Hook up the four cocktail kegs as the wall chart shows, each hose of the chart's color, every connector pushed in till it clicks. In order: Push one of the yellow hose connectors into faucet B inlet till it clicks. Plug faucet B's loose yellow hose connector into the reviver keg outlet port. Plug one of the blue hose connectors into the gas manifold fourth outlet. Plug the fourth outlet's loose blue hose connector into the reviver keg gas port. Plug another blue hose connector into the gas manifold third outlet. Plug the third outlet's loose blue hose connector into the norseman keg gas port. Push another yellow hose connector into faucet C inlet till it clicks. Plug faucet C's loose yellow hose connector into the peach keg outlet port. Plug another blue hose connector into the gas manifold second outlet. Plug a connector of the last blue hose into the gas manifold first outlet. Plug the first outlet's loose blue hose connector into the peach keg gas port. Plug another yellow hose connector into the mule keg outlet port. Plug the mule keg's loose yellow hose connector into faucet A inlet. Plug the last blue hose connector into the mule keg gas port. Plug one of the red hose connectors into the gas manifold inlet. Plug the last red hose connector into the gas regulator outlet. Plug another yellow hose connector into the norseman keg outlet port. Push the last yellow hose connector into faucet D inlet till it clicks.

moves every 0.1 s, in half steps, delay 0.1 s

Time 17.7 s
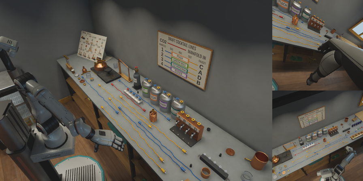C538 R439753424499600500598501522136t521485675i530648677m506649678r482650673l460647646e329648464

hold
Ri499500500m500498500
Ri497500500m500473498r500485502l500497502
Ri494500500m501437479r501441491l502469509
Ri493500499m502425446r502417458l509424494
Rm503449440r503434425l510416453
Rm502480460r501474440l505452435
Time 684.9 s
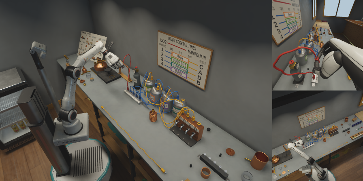C538 R454732643553583517543491410004t525548655i526582657m509564589r486561580l469559572e358696566

R554506536518498484500
R554510532516496484500
R556510532517494486500
R552508530517494488500
R532504519511496491500
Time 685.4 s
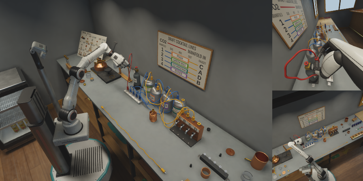C538 R468734654562573530545499411004t525548655i526582657m509564589r486561580l469559572e363700570

hold
hold
R500498496t502521488i503481489m500500499r500501499
Rt502517491i503485492m500501498r499502497l500501498
Rt501512494i499489494m500501498
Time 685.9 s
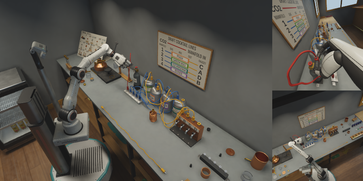C538 R470734655563571532546500411003t524549654i531582657m509564588r486562579l468560571e364700570

R500498496t502510495i497490494r500501499l500501500
Rt503511495m500499501r500500501l501500501
hold
hold
hold
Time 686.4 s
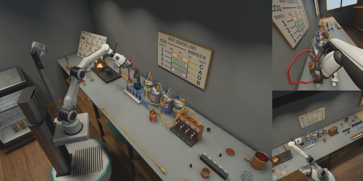C538 R470734655563571532546500411004t524548654i526582656m509564588r486562579l468560571e364700570

hold
hold
hold
hold
R523502507502500498500
R546506517502500496500
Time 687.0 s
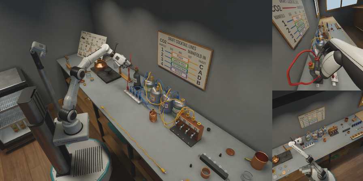C538 R472734655564570532546500411004t524548655i526582656m509564588r486562579l468560571e365701571

R553512520502500496500t502513494i502489495m500500501l501499501
R542508517502498496500t503516492i503487493r500499500
R532510513t503518491i503484492
R519512506502500498500t503520490i503482490
R508508503
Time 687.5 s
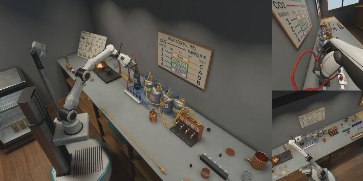C538 R483738660565569533546499411004t524548654i526582657m509564589r486561579l469559572e371710578

Rt503516492i503487493m500501498r500501498l500501499
Rt502512494i502490495
Rm500500499r500501500
Rm500499501l501500501
hold
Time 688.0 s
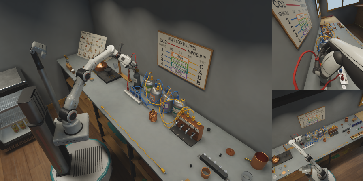C538 R483739660565568533546499411004t524548654i526582657m509564588r486562579l468560571e371710578

R496496498
hold
hold
hold
R498500496500500496500
R500504496497500494500
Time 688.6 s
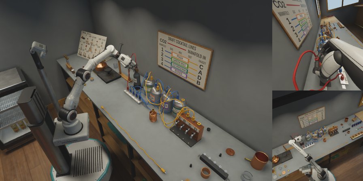C538 R483739661566568533546499411004t524548654i526582657m509564588r486562579l469560572e371710578

R500506496
R500506498m500500501r499499500
R498506498
R498504496
R498500496l501499500
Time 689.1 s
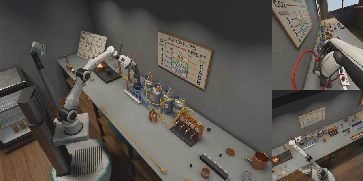C538 R483741660567567532546497411004t524548654i526582657m509564589r485561579l468560572e371710578

hold
hold
R500510498t502514493i502488494
R500520500t502515493i502487494
R500524500t502517492i503485493
